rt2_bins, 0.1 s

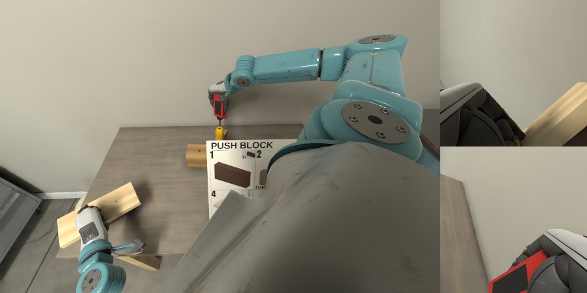R 424 -530 194, 5 -3 -100, 96 -26 6, 33, tips -5 22 121, 17 66 124, 5 73 125. L 507 -14 92, 68 -20 -71, -68 19 -71, 0, tips 21 -44 80, 17 -51 125, 6 -43 74. Base. Head -55 49. Camera 89 -63 628, 37 -54 -76, -82 -57 0

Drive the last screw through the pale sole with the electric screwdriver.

0 128 128 128 128 128 128 208 128 128 128 128 128 128 128 128 128 128 128 128 128 128 128 255 128 128 128 128 128 128 128 128 128 128 128 128 128 128
